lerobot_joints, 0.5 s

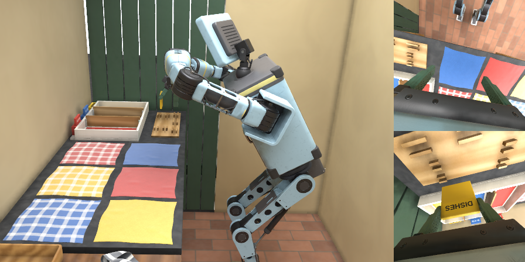R joints 91 82 -49 109 77 -73 26, 536 -473 963, 53 1 -85, -1 100 1, 79. L joints 143 8 -84 91 -68 98 -94, 431 -30 1066, 0 0 -100, 0 100 0, 110. Torso joints 361. Base. Camera 370 1654 1569, -2 -93 -36, -100 1 3
{"right_j1.pos": 90.7, "right_j2.pos": 82.1, "right_j3.pos": -49.1, "right_j4.pos": 109.1, "right_j5.pos": 76.8, "right_j6.pos": -72.7, "right_j7.pos": 25.9, "right_grip.pos": 72, "left_j1.pos": 142.5, "left_j2.pos": 8.1, "left_j3.pos": -84.3, "left_j4.pos": 91.1, "left_j5.pos": -67.7, "left_j6.pos": 97.9, "left_j7.pos": -94.3, "left_grip.pos": 100, "t1.pos": 360.9, "forward.pos": 0.0, "left.pos": 0.0, "turn_left.pos": 0.0}

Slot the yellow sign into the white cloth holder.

{"right_j1.pos": 98.1, "right_j2.pos": 68.1, "right_j3.pos": -52.6, "right_j4.pos": 81.4, "right_j5.pos": 74.4, "right_j6.pos": -72.9, "right_j7.pos": 9.2, "right_grip.pos": 63, "left_j1.pos": 142.5, "left_j2.pos": 8.2, "left_j3.pos": -84.3, "left_j4.pos": 91.1, "left_j5.pos": -67.7, "left_j6.pos": 97.9, "left_j7.pos": -94.3, "left_grip.pos": 100, "t1.pos": 360.9, "forward.pos": 0.0, "left.pos": 0.0, "turn_left.pos": 0.0}
